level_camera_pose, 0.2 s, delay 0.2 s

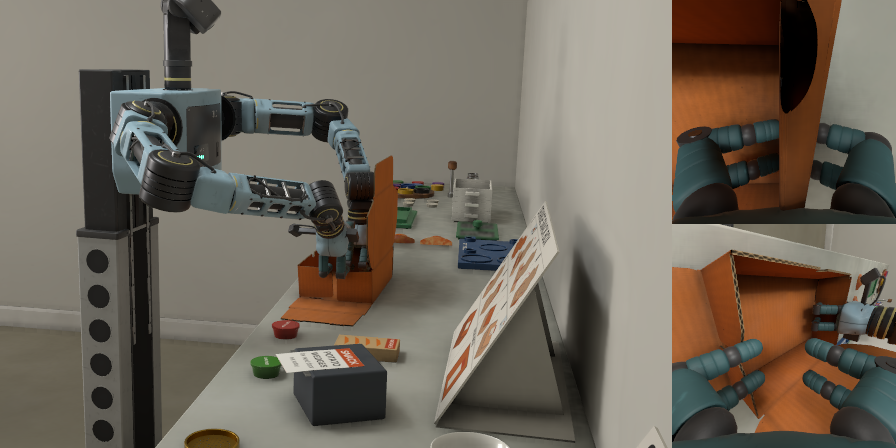R 20 419 1722, 18 69 71, 16 -73 67, 36, tips 19 -26 111, 19 26 111, -19 26 111, -19 -27 112. L 69 505 1920, 2 100 3, 23 -3 97, 5, tips 19 12 106, 19 -9 101, -19 -9 102, -19 11 102. Base. Camera 502, 0 19 98, 100 -2 0
R505605680518569571516427567036t500500500i500500500m500500500r500500500 L517626730502600503523497597005t500500500i500500500m500500500r500500500 B500500500

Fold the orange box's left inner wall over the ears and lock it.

R505606681517567572516426565040t500492503i500500501r500486504 L517629730501600505524495597002t500498497i500502500m500502500r500496499
